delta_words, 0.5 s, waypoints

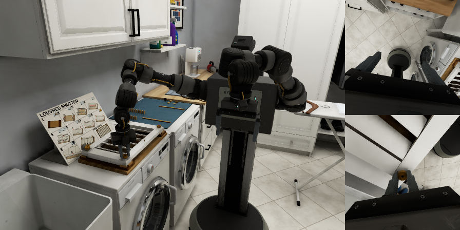R -233 608 1018, 0 100 0, 91 0 42, 23. L 215 357 728, 0 100 0, -92 0 40, 110. Base. Camera 692, 0 37 93, 100 0 0

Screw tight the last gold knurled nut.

R near 1 cw 71 close 7 L left 1 tipaway 0 B500500500
